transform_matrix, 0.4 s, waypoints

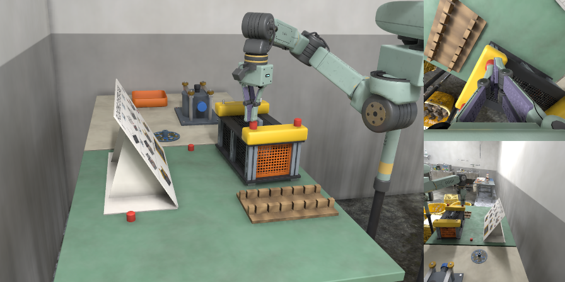R 610 -55 216, 0 0 -100, 61 -79 0, 0. Base. Camera 898 1010 549, -15 -92 -35, -99 15 2
matrix: 0.794 0.608 0.003 0.610 0.608 -0.794 0.003 -0.055 0.005 -0.001 -1.000 0.216; gripper: 0.000
base: 0.000 0.000 0.000

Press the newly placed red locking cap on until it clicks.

matrix: 0.794 0.608 0.001 0.610 0.608 -0.794 0.005 -0.055 0.003 -0.004 -1.000 0.202
